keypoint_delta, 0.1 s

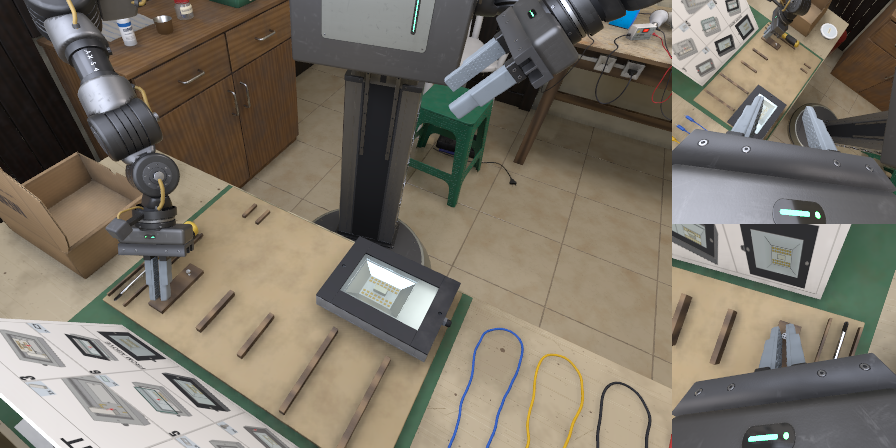R -294 612 391, -1 82 -58, -100 0 1, 8. L 160 255 460, -67 74 6, 10 1 99, 56. Base. Camera 651, 2 74 68, 100 -3 0

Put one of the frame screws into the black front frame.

R502465500492500499508500499 L500500500 B500500500
